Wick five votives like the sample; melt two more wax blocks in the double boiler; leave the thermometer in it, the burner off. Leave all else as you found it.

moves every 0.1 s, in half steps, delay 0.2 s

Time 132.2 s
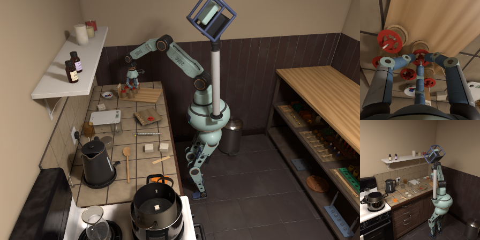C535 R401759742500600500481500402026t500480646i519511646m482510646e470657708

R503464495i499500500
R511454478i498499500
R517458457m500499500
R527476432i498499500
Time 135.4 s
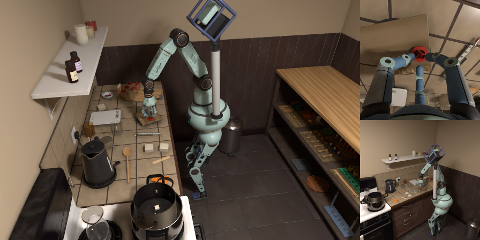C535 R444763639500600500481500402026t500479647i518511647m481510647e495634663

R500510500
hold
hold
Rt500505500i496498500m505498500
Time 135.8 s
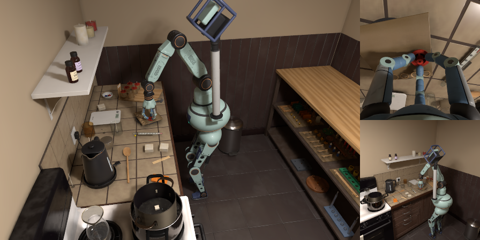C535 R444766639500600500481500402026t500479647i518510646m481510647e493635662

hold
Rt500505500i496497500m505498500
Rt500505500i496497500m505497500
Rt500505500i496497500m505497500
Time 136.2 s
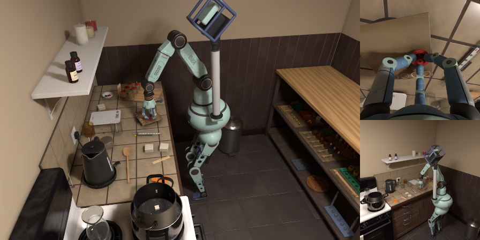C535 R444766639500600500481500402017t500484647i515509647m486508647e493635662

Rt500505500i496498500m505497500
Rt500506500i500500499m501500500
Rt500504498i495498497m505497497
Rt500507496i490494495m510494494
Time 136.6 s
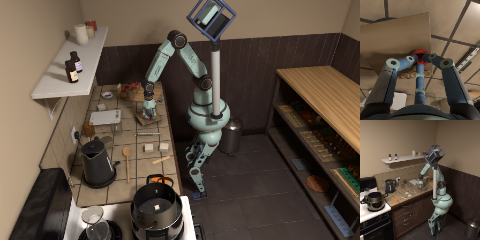C535 R444766639500600500481500402011t500488648i513507647m488507648e493635662

Rt500510493i485491491m515491490
R500496498
R500484500i486492492m514493492
R499468504t500510495
R496452511
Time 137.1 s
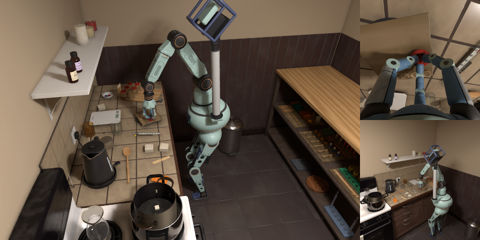C535 R444765639500600500481500402009t500488646i512506646m490505646e494635662

R486446528
R473446550
R463454568
R457466579
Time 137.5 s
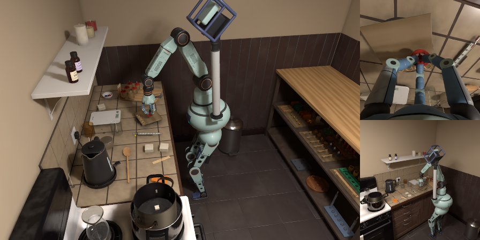C535 R441755644500600500481500402009t500488646i512506646m490505646e500631668

R454478584
R454488584
R454492584
R452496584m514496493
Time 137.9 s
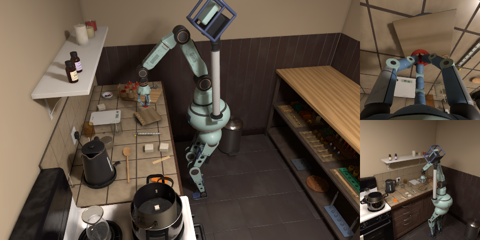C535 R432748661500600499481500402009t500488646i512506646m490505646e498631674

R453498586
R453500588
R454500584
R453500586m514498493
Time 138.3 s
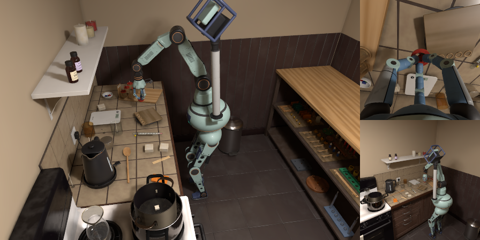C535 R421747680500600499481499402008t500489646i513507647m490504646e491635680

R453500586
R453500586
R454500584
R453500586
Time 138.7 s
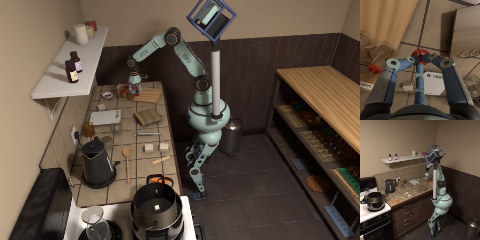C535 R411747699500600499481499402008t500489646i513507647m491505646e483640687

R457502581t500508496i484491490
R463502568
R471500551
R478498536
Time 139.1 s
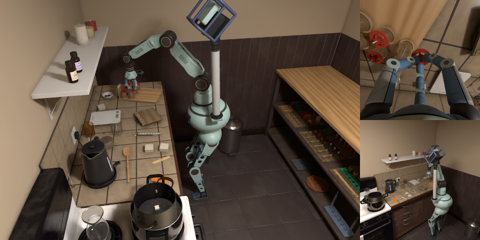C535 R401748717500600499481499402008t500489646i513507647m491505646e475648695

R487500524
Ri483491490m513498493
hold
hold
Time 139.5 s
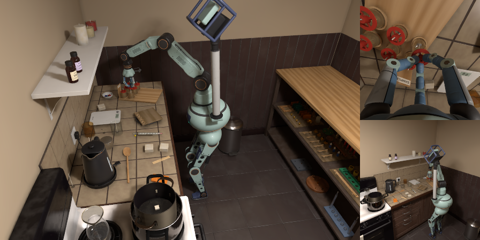C535 R397748724500600499481500402008t500489646i513507647m491505646e473651698

hold
R500510502
R497522504
R497534504t501507497m513498495
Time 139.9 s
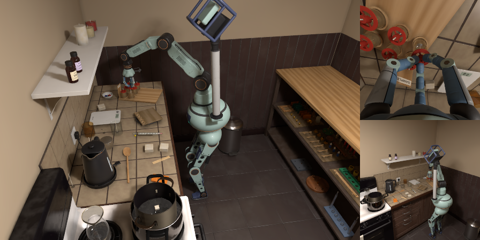C535 R397748724500600500481500402008t500489646i513507647m491506645e473651698

R498538502
R500536500
R500530498
R502522498
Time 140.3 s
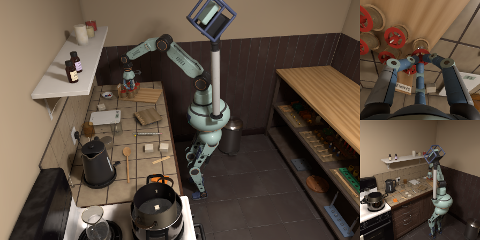C535 R397755725500600500481500402008t500489646i513507647m491506646e470654699

R500514500
R500508500
R500506500
hold
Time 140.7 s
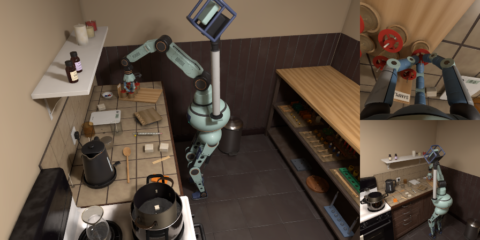C535 R397759725500600500481500402008t500489646i513507647m491506646e469655699

hold
R500500500
hold
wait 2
R500500500t501507497i482491490m513499494
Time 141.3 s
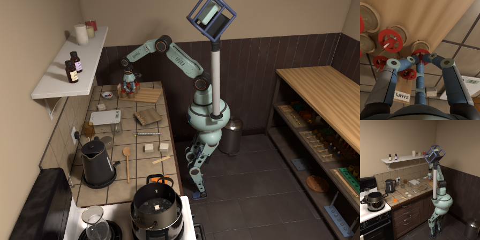C535 R397759725500600500481500402008t500489646i513507647m491506646e469655699

Rt501507497
Rt501507497
Rt501507497
Rt501506497i483492490m511497494
Rt501503499i491496496m506499498
Rt500499500i501500500m500501500
Rt500498500i502501500m498502500
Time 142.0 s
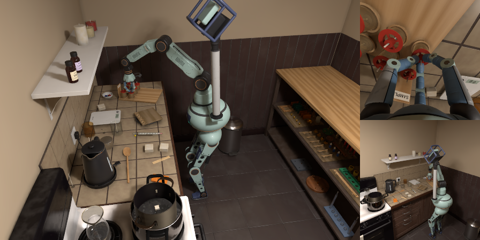C535 R397759725500600500481500402009t500489646i513507647m491506646e469655699

Rt500496500i503502500m497502500
Rt500491500i506504500m492505500
Ri505503500
Ri501501500m495503500
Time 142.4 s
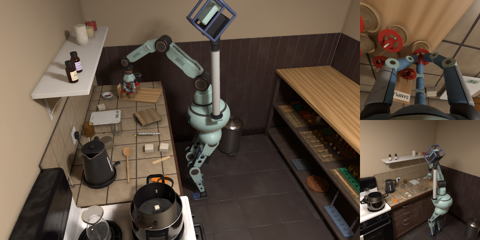C535 R397759725500600500481500402018t500484647i517509647m487508647e469655699

Rm498501500
R500490500
R500474500
R505464487500504500500
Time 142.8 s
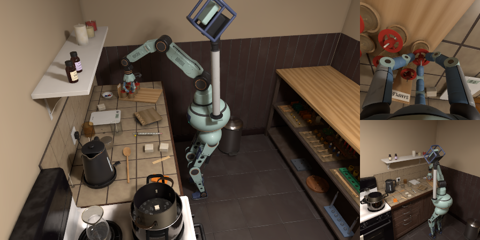C535 R397758725500600500481500402026t500479647i519511647m482511647e470654699

R516466464500508500500
R525478438500514500500
R534492417500520500500
R538498408500524500500
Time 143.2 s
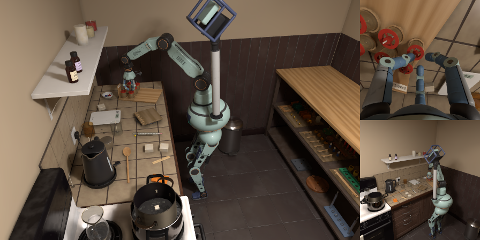C535 R400751717500600500475500403026t500479647i518510647m482511647e474648695

R540500406498524500500
R540500406498524500500
R538500406498524498500
R538500406498524498500
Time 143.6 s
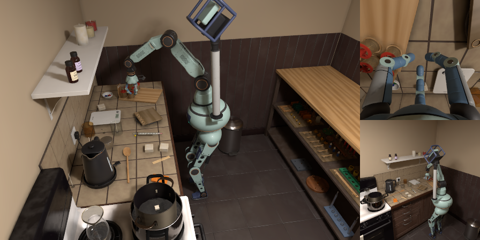C535 R409751697499600500458500409026t500479647i518510647m482511647e481641685

R538500408498522500500
R538500408500522500500
R540500406500524500500
R538500406498524500500
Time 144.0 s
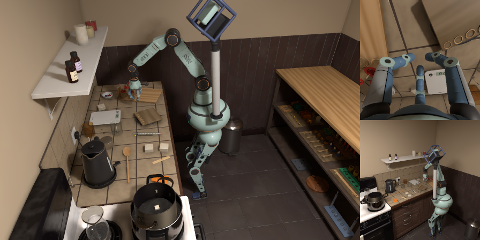C535 R417751676500600501442500418026t500479647i518510647m482511647e488637677

R538500406498524500500
R540500406498524500500
R538500406498524500500
R538500406498524500500
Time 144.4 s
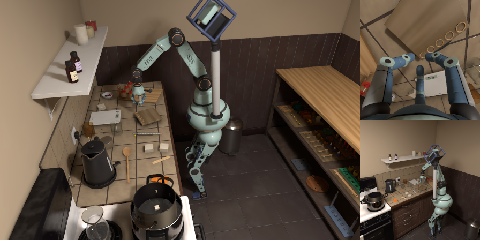C535 R426751655499600501428500430026t500479647i518510647m482511647e493634670

R538500406498524500500
R540500406498524500500
R540500406498524498500
R540500404496524497500
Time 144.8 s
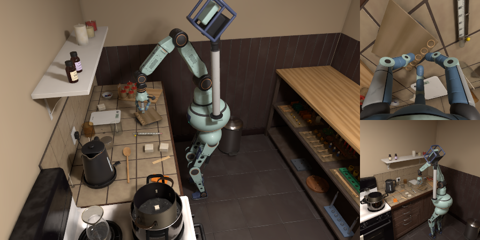C535 R435751634499600501417500445026t500479647i518510647m482511647e496634663

R538500406498524500500
R538500408498522500500
R540500406498522500500
R540500406498524500500
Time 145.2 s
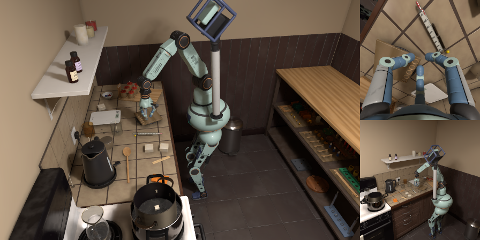C535 R443751613500600501408500461026t500479647i518510647m482511647e498635655

R538500406498524500500
R538502406498524500500
R540504406498524500500
R540508408498524500500
